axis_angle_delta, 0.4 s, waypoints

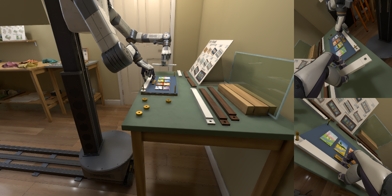R 356 -21 831, -1 -3 -100, 97 -23 0, 21, tips 15 29 124, 23 66 125, 6 65 126, -11 43 56, -22 41 51. L 508 225 893, 0 0 -100, 24 97 0, 22, tips 15 -28 124, 24 -64 126, 6 -65 125, -10 -43 56, -21 -42 51. Base. Camera 299 -889 1078, 5 92 -40, 100 -6 -3

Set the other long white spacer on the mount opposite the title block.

right position: -0.1 0.0 0.0; rotation: 0.53 0.81 0.26 0.1; gripper: 3.0; thumb: 0.0 -0.4 0.0; index: 0.0 0.5 0.0; middle: 0.0 0.4 0.0; ring: 0.0 0.0 0.0; little: 0.1 -0.1 0.1
left position: -0.1 0.0 0.0; rotation: 0.64 0.17 0.75 0.1; gripper: 0.6; thumb: 0.2 -1.7 -0.5; index: -0.2 1.0 -0.3; middle: 0.0 0.7 -0.2; ring: 0.0 0.0 0.0; little: 0.0 0.0 0.0
base: 0.0 0.0 0.0
